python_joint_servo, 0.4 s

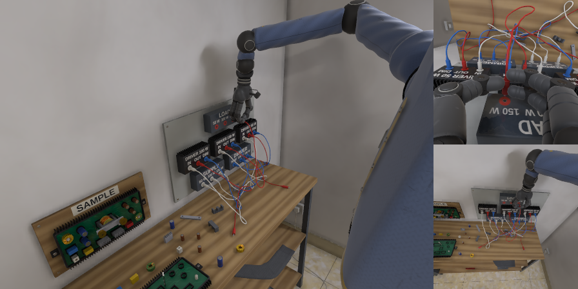R joints 120 54 -122 102 -75 10 47, 785 -439 350, 11 -1 -99, 3 100 -1, 3, tips 0 -13 159, 15 10 161, -15 14 161. Torso joints 829. Base. Camera 113 538 750, 60 -70 -40, -77 -63 -6
arm.servo_j([2.091, 0.936, -2.134, 1.773, -1.312, 0.177, 0.818])
arm.gripper.move(0.003)
arm.move_thumb(0.000, -0.013, 0.159)
arm.move_index(0.015, 0.010, 0.161)
arm.move_middle(-0.015, 0.014, 0.161)
torso.move(0.829)
base.move(0.000, 0.000, 0.000)

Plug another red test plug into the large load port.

arm.servo_j([2.091, 0.936, -2.134, 1.775, -1.310, 0.173, 0.818])
arm.gripper.move(0.000)
arm.move_thumb(0.000, 0.005, 0.147)
arm.move_index(0.015, -0.005, 0.152)
arm.move_middle(-0.015, -0.001, 0.152)
